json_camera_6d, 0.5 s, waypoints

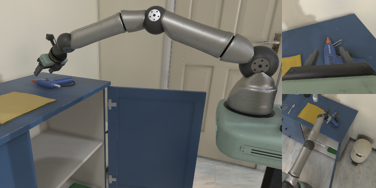R -447 -103 955, -68 45 58, 53 -25 81, 64. Base. Camera 1099, 4 -95 -32
{"arm": {"position": [-0.447, -0.103, 0.955], "rotation": [-0.511, -0.857, 0.070, 0.525, -0.247, 0.814], "gripper": 0.064}, "base": [0.000, 0.000, 0.000]}

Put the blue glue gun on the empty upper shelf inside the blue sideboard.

{"arm": {"position": [-0.464, -0.098, 0.967], "rotation": [-0.509, -0.858, 0.068, 0.525, -0.246, 0.815], "gripper": 0.064}, "base": [0.000, 0.000, 0.000]}
